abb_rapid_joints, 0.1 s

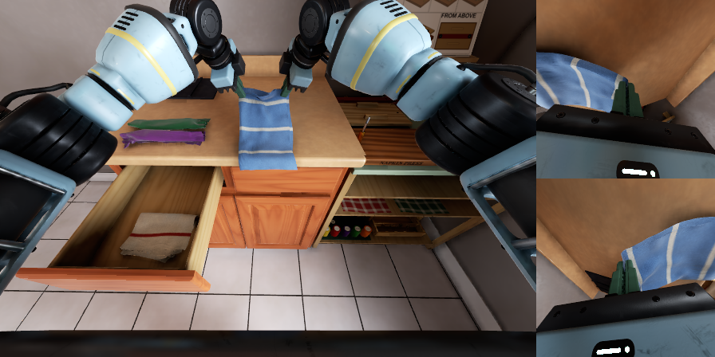R joints 127 7 -77 44 80 -71 -57, 759 -49 1028, 48 27 -84, -87 -1 -50, 2. L joints 121 10 -65 49 70 -77 -61, 757 80 1027, 47 -27 -84, 86 -4 50, 2. Torso joints 359. Base. Head 0 49. Camera 209 0 1257, 66 0 -75, 0 -100 0
T_ROB_R: MoveAbsJ [126.5,6.9,-77.1,44.4,79.7,-70.9,-57.2], vmax, fine, tool0;
T_ROB_R: g_MoveTo 2.2;
T_ROB_L: MoveAbsJ [121.3,10.2,-64.7,48.8,69.5,-76.7,-60.7], vmax, fine, tool0;
T_ROB_L: g_MoveTo 2.4;
Set_torso [358.9];
Set_base [0.0,0.0,0.0];
Set_head [0.0,48.6];

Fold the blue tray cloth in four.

T_ROB_R: MoveAbsJ [126.4,7.4,-77.7,45.8,77.7,-68.5,-56.4], vmax, fine, tool0;
T_ROB_R: g_MoveTo 0.2;
T_ROB_L: MoveAbsJ [121.5,11.2,-66.5,50.5,69.2,-73.5,-60.0], vmax, fine, tool0;
T_ROB_L: g_MoveTo 0.0;
Set_head [0.2,48.6];
